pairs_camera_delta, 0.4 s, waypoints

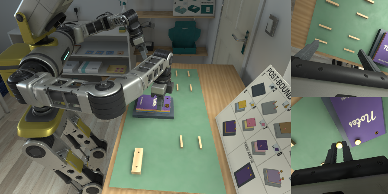R 61 35 854, 1 82 58, 34 -55 77, 16. L 3 -214 1087, 36 75 56, 3 59 -81, 110. Base. Camera 615, -2 -81 -58

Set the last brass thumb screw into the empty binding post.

R: position x=+32 y=-48 z=+70 rotation rx=-0.4 ry=-37.1 rz=-27.2 grip=-16 | L: position x=+0 y=+0 z=+0 rotation rx=-0.1 ry=+0.0 rz=+0.0 | base forward=+0 left=+0 turn_left=+0.0
